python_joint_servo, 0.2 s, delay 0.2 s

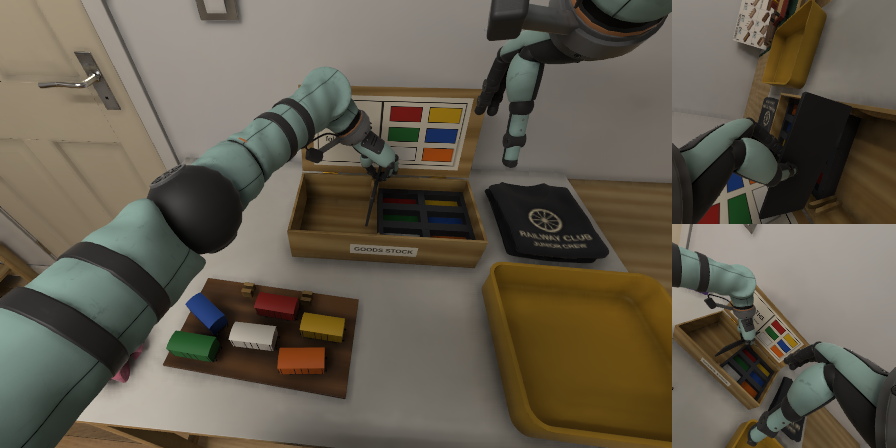R joints 122 70 -76 117 -124 103 -137, 467 -132 390, 0 0 -100, 100 0 0, 81, tips 13 -10 103, 18 89 104, 3 90 105. L joints 93 11 -47 22 118 -81 -69, 671 -29 161, 36 -5 -93, 26 96 5, 0, tips 10 -33 104, 14 -45 105, 3 -44 105. Torso joints 220. Base. Head 5 38. Camera 160 6 563, 68 7 -73, 9 -100 -1
right.servo_j([2.135, 1.227, -1.329, 2.040, -2.156, 1.793, -2.394])
right.gripper.move(0.081)
right.move_thumb(0.013, -0.010, 0.103)
right.move_index(0.018, 0.089, 0.104)
right.move_middle(0.003, 0.090, 0.105)
left.servo_j([1.617, 0.194, -0.828, 0.383, 2.066, -1.418, -1.202])
left.gripper.move(0.000)
left.move_thumb(0.010, -0.033, 0.104)
left.move_index(0.014, -0.045, 0.105)
left.move_middle(0.003, -0.044, 0.105)
torso.move(0.220)
base.move(0.000, 0.000, 0.000)
head.move(0.088, 0.664)

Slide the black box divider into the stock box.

right.servo_j([2.138, 1.226, -1.329, 2.038, -2.155, 1.795, -2.396])
left.servo_j([1.697, 0.105, -0.774, 0.146, 2.075, -1.463, -1.313])
left.move_thumb(0.012, -0.055, 0.094)
left.move_index(0.016, -0.029, 0.097)
left.move_middle(0.004, -0.036, 0.101)
torso.move(0.219)
